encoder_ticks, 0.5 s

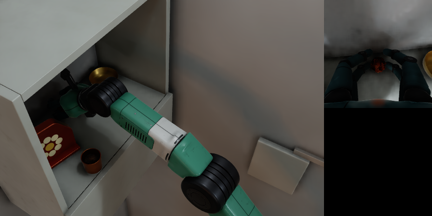R joints -40 42 38 0 46 90, 662 499 1486, 62 52 -58, 64 -77 0, 23, tips 18 -19 146, 18 19 146, -18 25 146, -18 -24 147. Torso joints 990. Camera -80 379 2221, 66 -16 -74, -23 -97 0
1597,2527,2477,2051,2570,3071,23,18,-19,146,18,19,146,-18,25,146,-18,-24,147,990

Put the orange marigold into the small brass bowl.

1607,2465,2506,1887,2592,3256,2,18,-11,143,18,7,142,-18,10,142,-18,-8,142,990
